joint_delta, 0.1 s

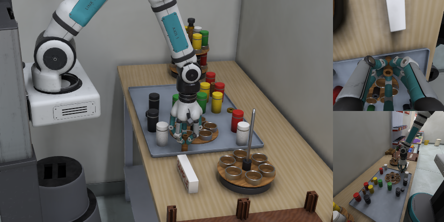R joints 11 32 126 0 23 -118, 462 -77 56, 0 0 -100, -30 95 0, 16, tips 0 -17 145, 16 -5 145, 9 12 145, -9 13 145, -16 -5 145. Torso joints 719. Base. Camera -131 -1327 873, 34 82 -46, 93 -37 3

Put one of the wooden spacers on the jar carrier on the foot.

R507457502500541493485t500508496i487504493m493489493r507490494l513505493 B500500500
